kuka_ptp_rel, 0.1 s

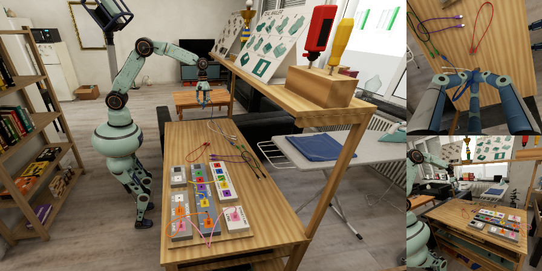R joints 2 25 83 -11 66 -126, 548 -61 1123, 2 -17 -98, -62 77 -15, 6, tips 0 -13 145, 6 4 142, -11 7 145. Torso joints 315. Base. Camera 354 -1261 1580, 14 86 -50, 99 -16 0

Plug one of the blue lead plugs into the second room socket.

PTP_REL {A1 1.48, A2 -0.58, A3 -0.21, A4 3.85, A5 0.74, A6 2.65}
GRIP(0.0)
SET_thumb({thumb_x -1.0, thumb_y 0.2, thumb_z 0.0})
SET_index({index_x 0.1, index_y 1.1, index_z 0.9})
